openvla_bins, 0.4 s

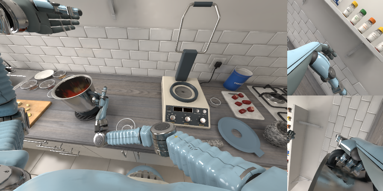R -283 -14 507, -85 -50 -14, 35 -75 56, 0, tips 56 138 64, 24 68 58, 5 65 54, -13 61 47, -31 72 58. L -232 -280 325, 84 -29 45, 54 53 -66, 108, tips 16 -23 126, 25 -155 127, 7 -155 127, -11 -156 122, -28 -156 103. Camera 550, 0 -67 -74

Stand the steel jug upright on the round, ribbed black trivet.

128 131 132 129 127 129 0 128 128 128 128 128 128 128 128 128 128 128 128 128 128 128 128 128 128 128 128 128 255 128 128 128 128 128 128 128 128 128 128 128 128 128 128 128
